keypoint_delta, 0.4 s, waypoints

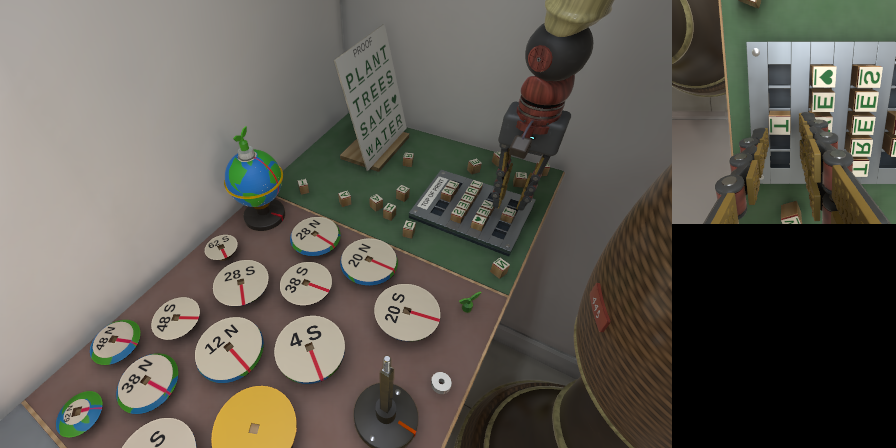R 291 533 558, 1 100 1, -85 0 52, 28. Base. Camera 602, -6 72 69, 100 8 0

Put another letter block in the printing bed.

R487493597505500521491500477 B500500500
